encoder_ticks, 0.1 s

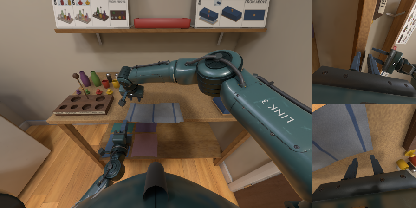R joints 101 -12 -115 58 87 -62 -97, 580 118 101, 46 4 -89, 10 99 9, 38. L joints -14 19 -29 118 -76 -36 172, 451 157 38, 100 2 4, -4 -1 100, 21. Torso joints 295. Base. Head 0 41. Camera 113 0 471, 75 0 -66, 0 -100 0
3201,1906,744,2714,3041,1341,941,38,1884,2261,1714,3391,1179,1641,4002,21,295,0,0,2048,2047,2518

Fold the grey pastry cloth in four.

3143,1816,757,2526,3070,1304,777,40,1891,2260,1715,3387,1184,1643,3999,21,295,0,0,2048,2048,2517
